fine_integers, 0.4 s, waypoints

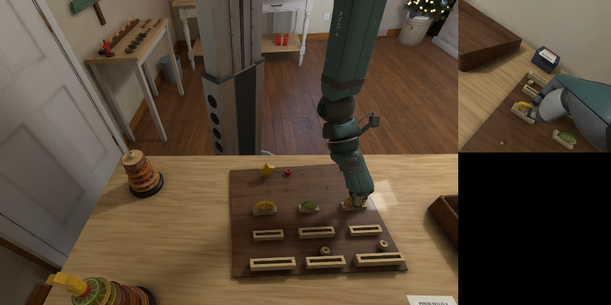R 551 -200 55, 14 17 -98, 75 -66 0, 0, tips 15 37 125, 16 54 126, 6 44 74. Base. Camera 597 -621 564, -55 43 -71, 67 74 -7
55069,-20005,5454,-27634,-12506,-3061,0,1501,3673,12473,1621,5367,12621,631,4358,7416,0,0,0

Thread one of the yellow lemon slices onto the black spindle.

55074,-20014,5432,-27652,-12493,-3036,0,1603,4661,12071,1834,4367,12121,631,4365,7020,-18,0,-1
